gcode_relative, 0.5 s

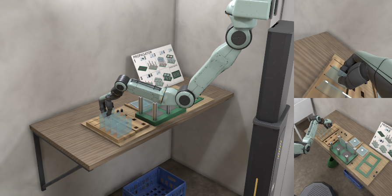R 752 147 960, 0 1 -100, 96 -26 0, 0, tips 20 46 148, 31 63 150, 8 64 149, -13 49 76. Base. Camera -383 1640 1913, 46 -79 -41, -86 -50 0

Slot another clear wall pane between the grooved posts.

G91 G1 X-10.1 Y-14.6 Z70.8
M100 (thumb) -0.8 1.1 0.7
M100 (index) -0.1 -1.0 0.1
M100 (middle) 0.3 -1.1 -0.9
M100 (ring) 0.0 1.1 -4.8
